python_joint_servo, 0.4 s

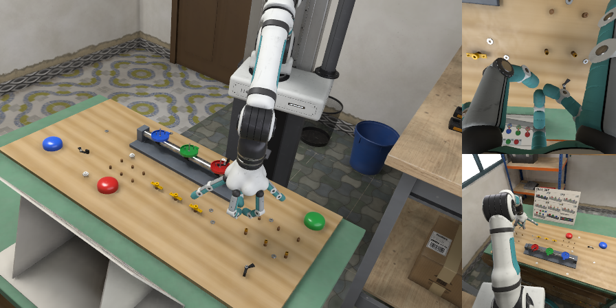R joints -11 40 85 0 56 -16, 659 115 106, -1 0 -100, 89 45 0, 12, tips 0 -14 132, 109 -35 132, 9 11 133, -8 12 133, -113 -37 129. Torso joints 602. Base. Camera 1396 268 812, -78 -21 -58, -34 93 12
arm.servo_j([-0.186, 0.690, 1.485, 0.004, 0.969, -0.280])
arm.gripper.move(0.012)
arm.move_thumb(0.000, -0.014, 0.132)
arm.move_index(0.109, -0.035, 0.132)
arm.move_middle(0.009, 0.011, 0.133)
arm.move_ring(-0.008, 0.012, 0.133)
arm.move_little(-0.113, -0.037, 0.129)
torso.move(0.602)
base.move(0.000, 0.000, 0.000)

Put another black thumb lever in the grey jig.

arm.servo_j([-0.223, 0.947, 1.061, 0.001, 1.130, -1.055])
arm.move_index(0.111, -0.036, 0.130)
arm.move_ring(-0.008, 0.011, 0.133)
arm.move_little(-0.112, -0.036, 0.130)
